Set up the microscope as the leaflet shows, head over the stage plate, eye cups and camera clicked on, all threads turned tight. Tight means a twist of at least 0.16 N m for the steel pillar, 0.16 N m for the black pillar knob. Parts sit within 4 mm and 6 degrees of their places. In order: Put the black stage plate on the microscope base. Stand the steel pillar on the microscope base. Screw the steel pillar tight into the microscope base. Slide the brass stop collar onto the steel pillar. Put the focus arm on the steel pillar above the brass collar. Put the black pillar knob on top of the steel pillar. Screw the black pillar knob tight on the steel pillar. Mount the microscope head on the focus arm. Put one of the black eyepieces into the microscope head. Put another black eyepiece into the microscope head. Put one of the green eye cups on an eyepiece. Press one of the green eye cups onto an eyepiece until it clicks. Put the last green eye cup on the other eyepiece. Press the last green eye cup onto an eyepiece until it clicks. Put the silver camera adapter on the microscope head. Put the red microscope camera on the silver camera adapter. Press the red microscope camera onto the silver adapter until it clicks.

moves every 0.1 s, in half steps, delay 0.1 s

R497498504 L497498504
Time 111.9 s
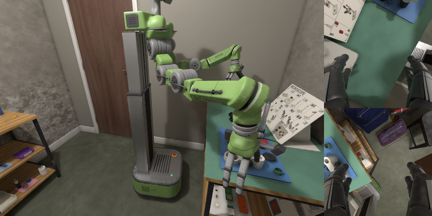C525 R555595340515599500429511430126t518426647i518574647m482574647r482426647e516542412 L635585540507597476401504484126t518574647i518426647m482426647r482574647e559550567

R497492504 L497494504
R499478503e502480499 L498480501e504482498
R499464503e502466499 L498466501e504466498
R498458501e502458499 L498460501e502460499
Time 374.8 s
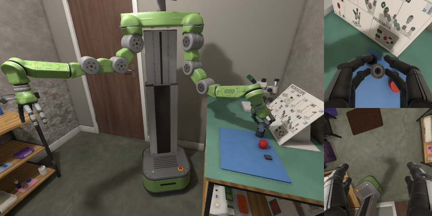C525 R332588417504599486413511549126t518426647i518574647m482574647r482426647e391531474 L643613447555582519533499406024t519520646i518480647m482477648r482523648e566574499

L545408589m500509497r500491498e517490521
L548414596502494501500m500510497r500490497
L549420602503494499500m500510496
L550426604503492499500m500511496r500489496
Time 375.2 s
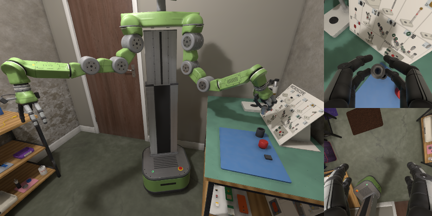C525 R332588417504599486413511549126t518426647i518574647m482574647r482426647e391531474 L651594465554582520536499407022t519519646i518481647m482477648r482523648e568572504

L552430608501492498500r500488496
L553434609500492500500m500512496r500488496
L553438609500494500500r500487496
L555440611501494498500m500513496
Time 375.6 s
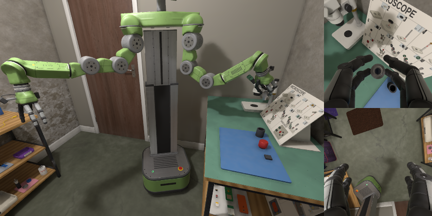C525 R333588417504599486413511549126t518426647i518574647m482574647r482426647e391531474 L661580486553582522540499409022t519519646i518481647m482477647r482522648e573568510

L554444612501494498500m500514495r500486495
L554448615501494498500
L554450615501494498500m500515495r500485495
L556454616501494498500
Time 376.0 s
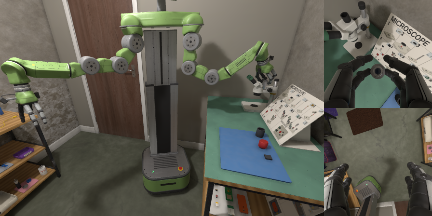C525 R333588417504599486413511549126t518426647i518574647m482574647r482426647e390531474 L673568509553581524544498410022t519519646i518481647m482478647r482522647e581563515

L555460618501494498500m500516495r500484495
L555466618r500484494
L555474618500496500500m500517494r500483494
L552486608
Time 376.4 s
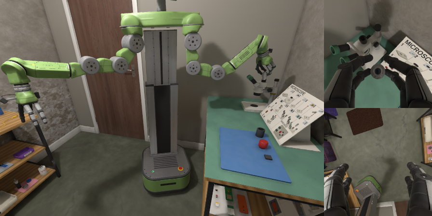C525 R333588417504599486413511549126t518426647i518574647m482574647r482426647e390531473 L683560530552581526547499412022t519519646i518481647m482478647r482522647e592556523

L546502595m500518494r500482494
L531518568m500519494
L519528540m500519493r500481493
L507522515m500520493
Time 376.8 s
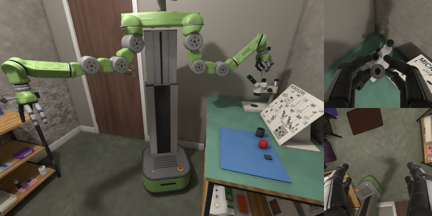C525 R333588417504599486413511549126t518426647i518574647m482574647r482426647e390531473 L693559552551582527548499412022t519519646i518481647m482478647r482522647e599553532

L502508504r500480493
Lm500521493
Lm500521492r500479492
Lm500522492
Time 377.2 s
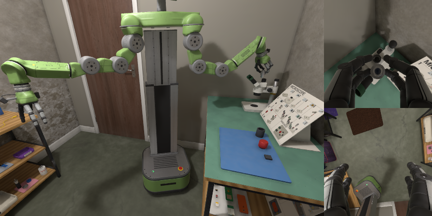C525 R333588417504599486413511549126t518426647i518574647m482574647r482426647e391531473 L695562554552581527548499412022t519519646i518481647m482478647r482522647e599554533

Lr500478492
L498498503m500523492
L498498503m500523491
Lm500524491r500477491
hold
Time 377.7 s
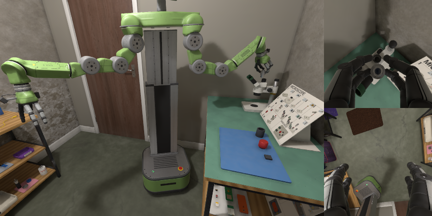C525 R333588417504599486413511549126t518426647i518574647m482574647r482426647e391531473 L694562554552581527548499412022t519519646i518481647m482478647r482522647e598554533

Lr500476491
Lm500525490
L505500506r500475490
L514502512m500526490
L524504519r500474490
L534506525499500497500m500527489
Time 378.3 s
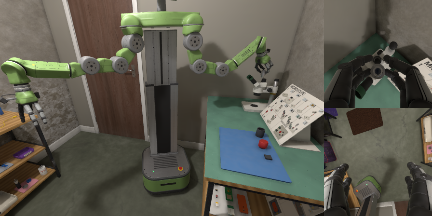C525 R333588417504599486413511549126t518426647i518574647m482574647r482426647e391531473 L696562555552581527548499412022t519519646i518481647m482478647r482522647e599554533

L535508527r500473489
L530508523
L520508514m500528489
L507508507m500528488r500472488
